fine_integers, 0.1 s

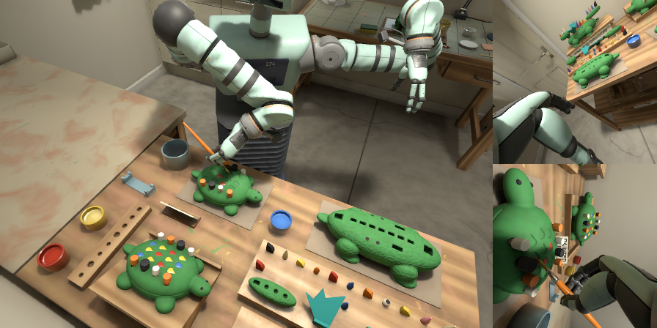R 505 -154 118, -38 -66 -64, 87 -50 0, 8, tips 13 27 105, 20 47 105, 5 48 105. L 411 359 206, 0 0 -100, -100 0 0, 81, tips 13 10 103, 18 -89 104, 3 -90 105. Base. Camera 1004 -112 632, -67 6 -74, 7 100 2
50511,-15443,11780,21806,12617,-10134,779,1292,2718,10501,2003,4738,10538,550,4777,10516,41068,35940,20612,22200,-22198,-19,8060,1277,1032,10332,1779,-8902,10426,344,-8950,10525,0,0,0

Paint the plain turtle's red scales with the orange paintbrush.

50560,-15552,11532,21816,12620,-10134,0,1373,3087,10451,2022,4534,10490,538,4655,10461,41073,35870,20637,22201,-22200,-32,8060,1277,1032,10332,1779,-8902,10426,344,-8950,10525,3,7,3
